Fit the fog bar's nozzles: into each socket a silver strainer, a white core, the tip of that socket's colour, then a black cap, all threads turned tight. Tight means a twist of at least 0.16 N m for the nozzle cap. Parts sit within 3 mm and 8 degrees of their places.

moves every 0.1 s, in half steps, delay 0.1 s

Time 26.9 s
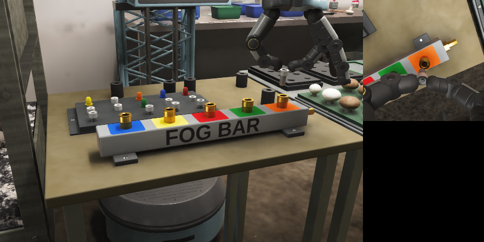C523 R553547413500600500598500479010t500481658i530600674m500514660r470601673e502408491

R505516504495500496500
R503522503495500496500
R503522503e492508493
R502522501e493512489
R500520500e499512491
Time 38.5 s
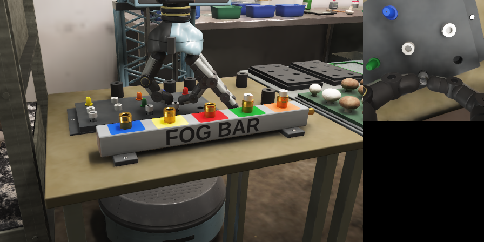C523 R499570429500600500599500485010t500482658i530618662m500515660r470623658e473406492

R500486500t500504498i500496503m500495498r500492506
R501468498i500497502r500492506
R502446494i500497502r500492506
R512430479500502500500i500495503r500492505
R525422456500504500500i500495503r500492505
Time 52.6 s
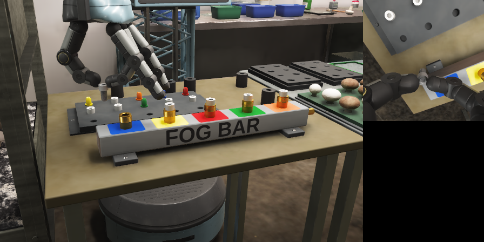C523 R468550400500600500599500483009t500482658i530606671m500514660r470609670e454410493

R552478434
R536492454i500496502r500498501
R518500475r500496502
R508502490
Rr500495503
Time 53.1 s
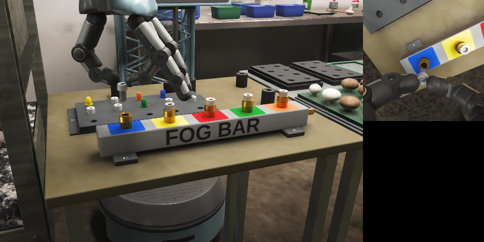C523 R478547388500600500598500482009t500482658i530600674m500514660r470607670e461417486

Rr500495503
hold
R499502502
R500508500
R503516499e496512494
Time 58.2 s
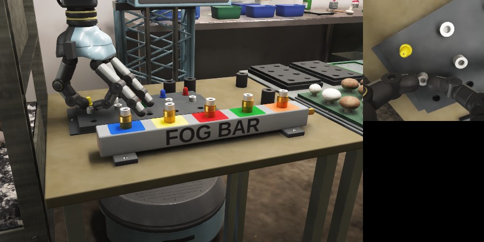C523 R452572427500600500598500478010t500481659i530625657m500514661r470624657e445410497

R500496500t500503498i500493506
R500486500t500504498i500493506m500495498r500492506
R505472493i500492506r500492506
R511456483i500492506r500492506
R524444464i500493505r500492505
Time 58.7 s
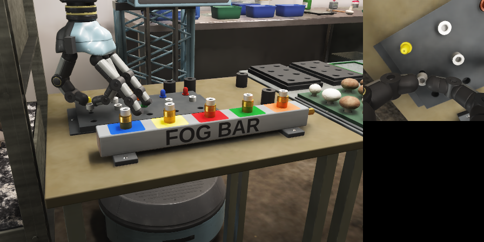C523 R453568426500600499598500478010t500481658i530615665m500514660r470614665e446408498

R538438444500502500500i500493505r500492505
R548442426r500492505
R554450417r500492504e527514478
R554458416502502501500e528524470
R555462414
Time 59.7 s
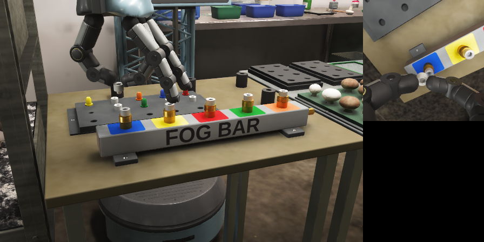C523 R477547390500600501597500477010t500481658i530607671m500514660r470600673e460416488

R507502492
R503498499498500499500
hold
R498500499
R500502500
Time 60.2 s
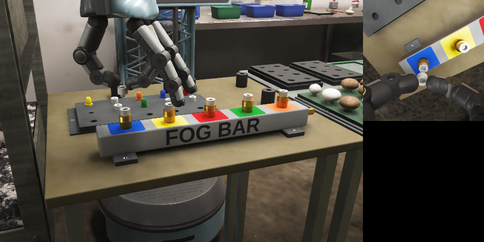C523 R478548388500600500597500476010t500481658i530607671m500514660r470600673e461418486

R502508501498500499500
R502516501496500499500
R502522501
R502522501
R502520501
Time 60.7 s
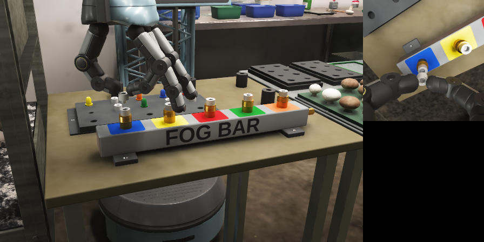C523 R479551388501600498597499476010t500481658i530607671m500514660r470600673e461419486

R502516501
R499512502
R499508502t500503499m500496498
Rt500501499m500499499
R500502500t500499500m500501500
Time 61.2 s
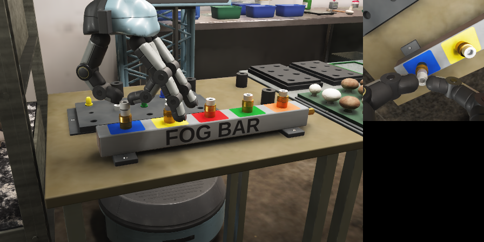C523 R479555388501600498597499476010t500481658i530607671m500514660r470600673e461421485

hold
Rt500498500m500501500
Rt500496500i500507495m500505500r500509495
Ri500511492m500506500r500514492
Rt500498500i500514489r500515491
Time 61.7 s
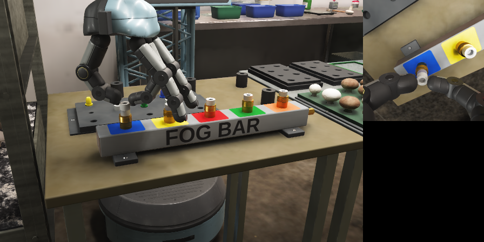C523 R479555388501600498597499476015t500479658i530610669m500516660r470604671e461421484

Ri500511491r500513491
R499494504i500508493r500511492
R498480506r500509493
R493476530
R483484564500498500500
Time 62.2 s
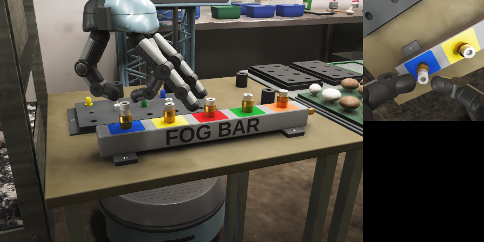C523 R478552389501600498597499476020t500477658i530623658m500520660r470623659e461420485

R474500595500496500500i500501499
R472512607502496501500r500501499
R473522609502496501500
R473530607502496501500
R471536602503496499500
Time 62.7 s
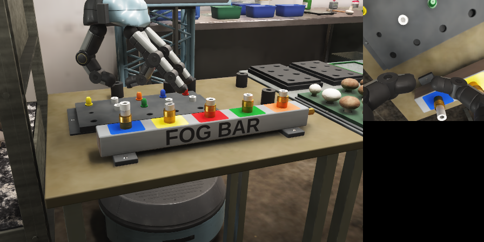C523 R472555413500600498598500479020t500477658i530625657m500520660r470624657e457406496

R474544595504496500500
R479546575
R489540547
R494526521
R498514506
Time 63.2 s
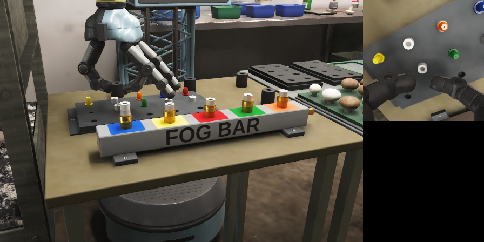C523 R467565431500600500598500481020t500477658i530625657m500520660r470625657e454402500

hold
hold
hold
R500508500
R503516499
R503522499
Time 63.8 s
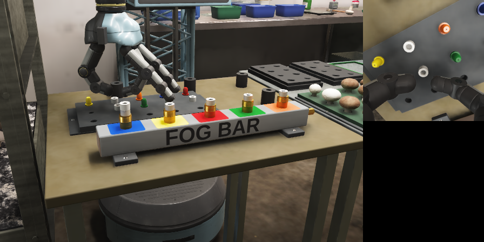C523 R467566432500600500598500481020t500477658i530625657m500520660r470625657e454403499

R501524498
R500520500
R500514500t500502500m500498500
R500508500t500505500m500495500
R500506500m500495500
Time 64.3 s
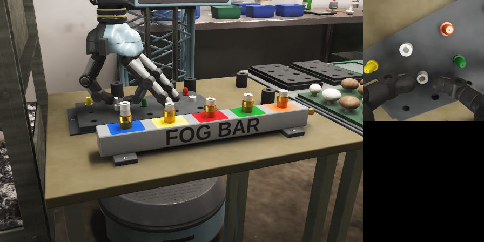C523 R467571431500600500598500481020t500478658i530625657m500520660r470625657e454406496

Rt500505500m500495500
Rt500504500m500494500
Rt500499500m500498500
Rt500500499i500498502m500497498r500498501
Rt500502497i500494505m500495496r500493506
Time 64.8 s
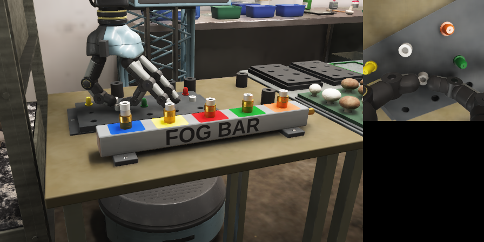C523 R467572431500600500598500481010t500482659i530625657m500515661r470625657e454407496

R499496502i500493506m500496497r500493506
R499486502t500504498i500492506m500495498r500492506
R505470493i500492506r500492506
R513454481i500492506r500492506
R528444464i500492505r500492505
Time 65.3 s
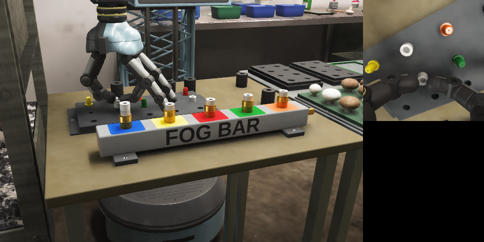C523 R467569431500600500598500481010t500482658i530616664m500514660r470615664e454405497

R545440446500498500500i500492505r500492505e516490504
R557444431i500492505r500492505e522502491
R562450423i500493504r500493504e530510483
R566458420i500494504r500494503e535518474
R566462418e536524471
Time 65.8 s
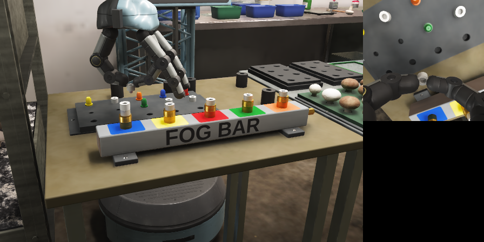C523 R478555417500600500598500482010t500482658i530604671m500514660r470604672e459404497

R566466420e538528467
R563472421e538534467
R554484435e533534469
R539496452e523528477
R520500473e514516486
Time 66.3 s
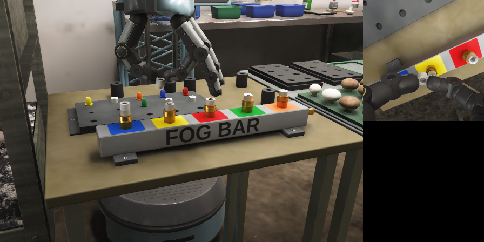C523 R494548398500600501598500482010t500482658i530601674m500514660r470600674e468411489

Re506506496
hold
hold
hold
R500510500497500497500
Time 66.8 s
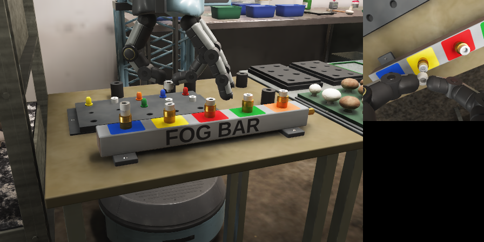C523 R497548395500600500598500482010t500482658i530601674m500514660r470600674e470414487

R500518500496500494500
R499522502498500495500
R500522500498500495500
R502520501
R500516500
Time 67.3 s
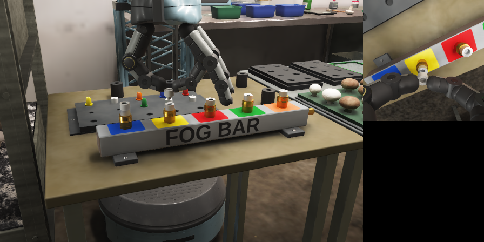C523 R497552394504600498598496482010t500482658i530601674m500514660r470600674e468415487

R500510500
R500508500t500502499m500496498
R500506500t500501500m500499500
Rt500499500m500501500
hold
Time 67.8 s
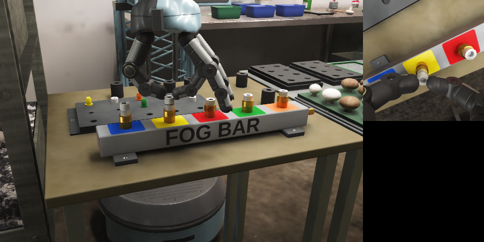C523 R497555394504600498598495482010t500482658i530601674m500514660r470600674e467416486

Rt500498500m500502500
Rt500496500i500509495m500504500r500509495
Ri500516490m500505500r500515491
Ri500516490r500516490
Rt500499500i500513490r500514491
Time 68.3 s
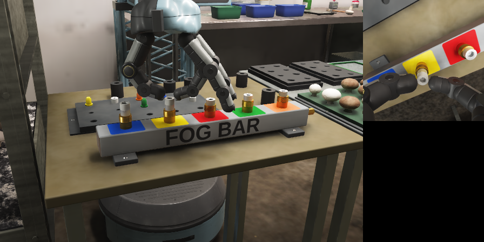C523 R497555394504600498598495482016t500479658i530608670m500518660r470607670e467416486

R499494504i500510492r500511492
R495480507500502500500i500507494r500508494
R481476527502508501500i500505496
R460482558502516501500r500502498
R441496585502526501500i500502498
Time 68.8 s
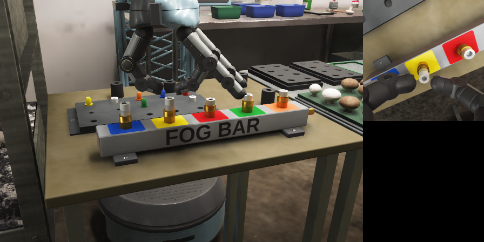C523 R496552396504600498598495480019t500478658i530623658m500520661r470623658e467413488

R433506595501534503500i500501499r500501499
R434514597501538503500
R435520596504540501500i500502498
R433522595504542501500
R433528595504542501500
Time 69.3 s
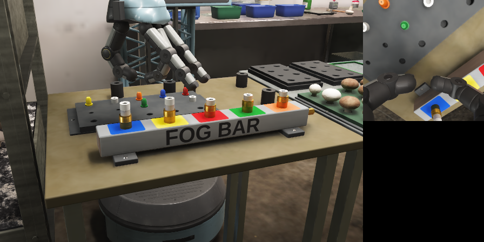C523 R480554419502600497588497453020t500478658i530623659m500520661r470624657e463400499

R437532592504538501500
R440538587504532501500
R451540569504524501500
R471538545504516501500
R485526522
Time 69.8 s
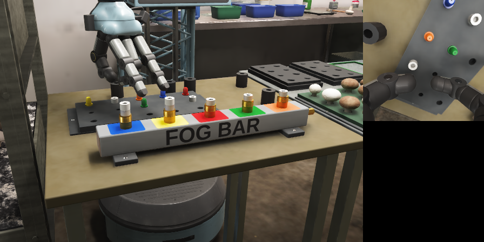C523 R464562441501600499569499428020t500478658i530623659m500520661r470624657e461395505

R495512507
hold
hold
hold
R501508498
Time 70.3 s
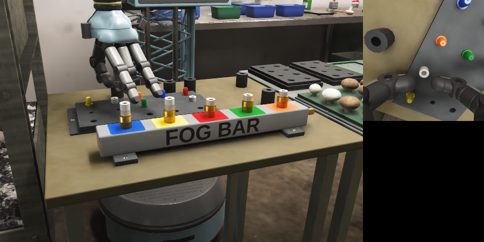C523 R463566444500600500567500426020t500478658i530623659m500520661r470624657e460397503

R500516496
R500522496500502500500
R501524498
R502520501
R501516498t500502500i500502498m500498500
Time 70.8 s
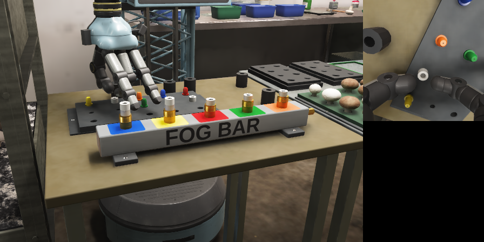C523 R463570443500600500566500425020t500478658i530623659m500520661r470624657e460399501

R500510500t500505500m500494500
hold
Rt500504500i500502498m500494500
R500500500t500504500m500494499
Rt500499500m500498499
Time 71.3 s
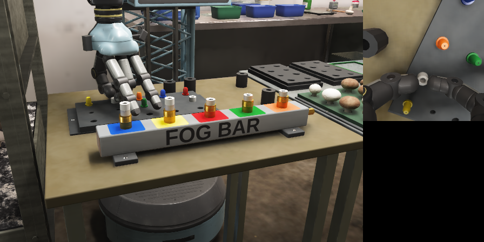C523 R463572443500600500567500425010t500482658i530622659m500515661r470624657e461401499

Rt500501498i500501499m500496497r500497503
Rt500502498i500496503m500495497r500493506
R500496500t500504498i500494505m500495498
R500486500i500494505r500492506
R503470497i500496503r500492506
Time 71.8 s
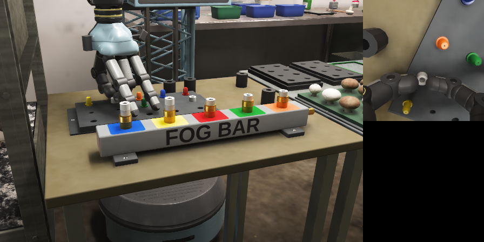C523 R463572443500600500567500425009t500481658i530616664m500513660r470619662e461401499

R509450493r500492506
R524434481t500503498i500498502r500492505
R542426466r500494504
R561432450
R575446440i500499501r500495503
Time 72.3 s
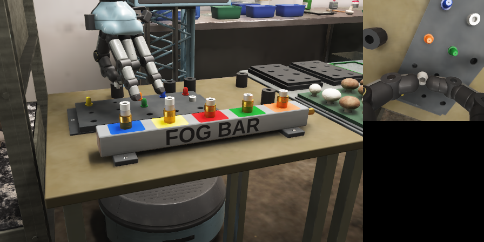C523 R467559439500600500567500425009t500482658i530612668m500514661r470608670e463394505

R581460436e539504487
R584468435e539512480
R582476432e541518475
R585480431r500498501e543524471
R588486430e544530467
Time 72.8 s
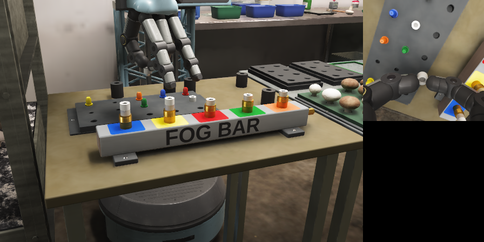C523 R487548423500600500567500425009t500482658i530611668m500514661r470603672e474395502

R587492432e545534465
R586496434e545538463
R582500434e543542465
R569506444r500498501e537540469
R546510462e525530477
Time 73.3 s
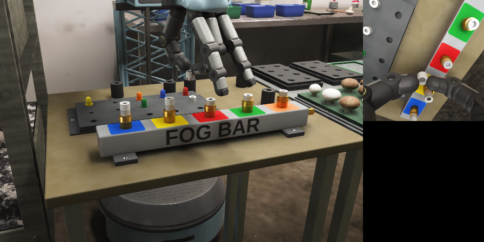C523 R509546406500600501567501426009t500482658i530611668m500514661r470602673e485404493

R525508479e514518486
R509504493e504506495
hold
hold
hold
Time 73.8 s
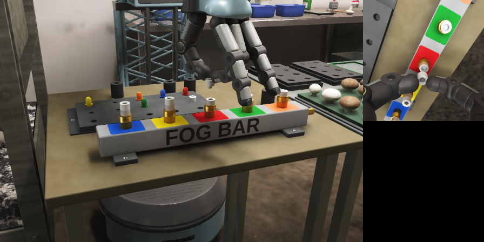C523 R516548401500600500567500426009t500482658i530611668m500514661r470600674e489409490

R501508498496500499500
R503516499495500496500
R502522501
R500522500497500497500
R500520500
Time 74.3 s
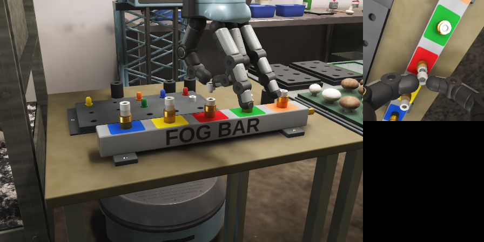C523 R516550400502600498567497426009t500482658i530611668m500514661r470600674e488409489

R500516500
R500510500
R500508500m500496498
R500506500t500501499m500499499
Rt500499500m500501500
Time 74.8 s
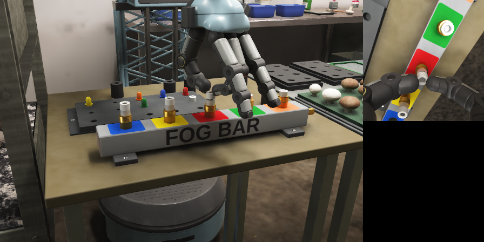C523 R516554400503600497567496426009t500482658i530611668m500514661r470600674e488411488

hold
Rt500498500m500501500
Rt500497500i500504497m500504500r500507496
Rt500496500i500508493m500506500r500515490
Rt500497500i500508494r500516490
Rt500499500i500510492r500516489
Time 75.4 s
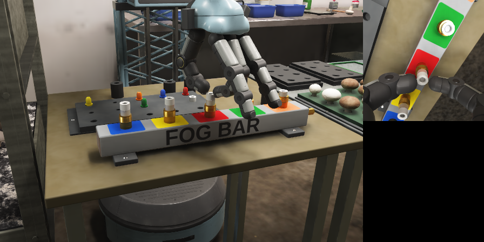C523 R516555400503600497567496426017t500478658i530615665m500518660r470609669e488411488

R499492504i500507494r500511491
R497480508500498500500i500505496r500507494
R486476527499490502500
R470484559501478503500i500503497r500505496
R455500588501466503500
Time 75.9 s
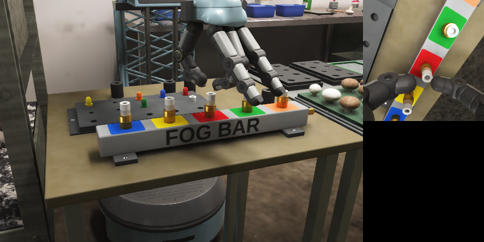C523 R515552404502600497570496429019t500478658i530624658m500520660r470621661e487408490

R448512600502456501500
R448524600504450501500
R449530598503448503500
R450538595503450503500
R454542590501456503500
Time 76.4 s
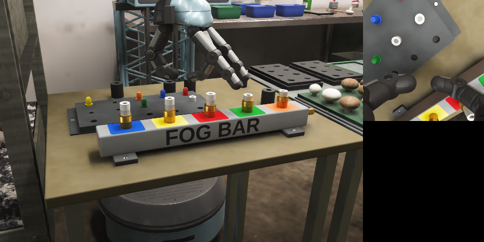C523 R502556428501600499592499462019t500478658i530625657m500520660r470625657e477398499

R463544572502466501500
R479540546502480501500
R491528520502490501500
R498514506
hold
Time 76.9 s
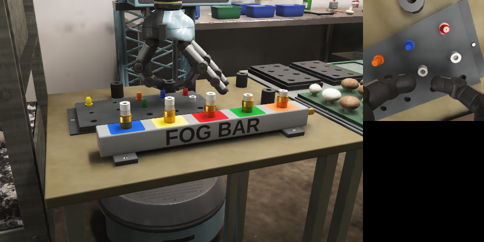C523 R495566441500600499599500483019t500478658i530625657m500520660r470625657e471398500

hold
R500500500
hold
R500508500
R500516500
R501522498
